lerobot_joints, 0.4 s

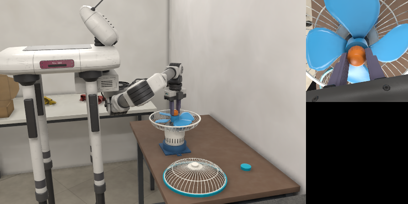R joints 86 111 -65 134 -58 92 -58, 534 -59 212, 0 0 -100, 93 37 0, 30. Torso joints 629. Base. Camera 56 -1466 710, 24 93 -29, 97 -25 -1
{"j1.pos": 86.0, "j2.pos": 110.6, "j3.pos": -64.6, "j4.pos": 134.0, "j5.pos": -58.1, "j6.pos": 92.5, "j7.pos": -58.5, "grip.pos": 28, "t1.pos": 629.2, "forward.pos": 0.0, "left.pos": 0.0, "turn_left.pos": 0.0}

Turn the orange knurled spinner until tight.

{"j1.pos": 86.2, "j2.pos": 111.6, "j3.pos": -65.1, "j4.pos": 133.7, "j5.pos": -57.7, "j6.pos": 91.8, "j7.pos": -1.4, "grip.pos": 1, "t1.pos": 628.9, "forward.pos": 0.0, "left.pos": 0.1, "turn_left.pos": 0.0}
